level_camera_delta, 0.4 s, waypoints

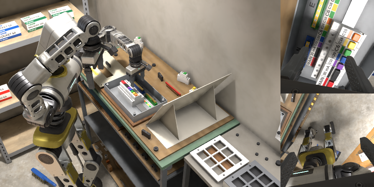R -185 748 969, 0 100 0, -19 0 -98, 110. L -45 1143 1417, 3 100 2, -74 4 -67, 64. Base. Camera 1281, -2 66 76, 100 3 0

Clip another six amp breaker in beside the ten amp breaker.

R500500500 L502499649505454488500 B500500500
